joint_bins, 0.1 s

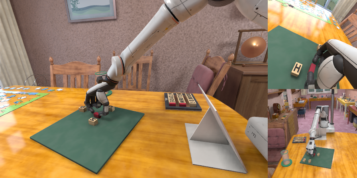R joints 17 47 83 23 17 -24, 806 -162 26, 5 16 -99, 95 -32 -1, 21, tips 24 37 155, 24 96 156, 9 62 105, -14 57 93, -31 56 85. Torso joints 578. Base. Camera 471 361 376, 23 -91 -35, -97 -23 -4

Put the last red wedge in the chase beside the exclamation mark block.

128 128 128 128 128 128 39 128 128 128 128 128 128 128 128 128 128 128 128 128 128 128 128 128 128 128
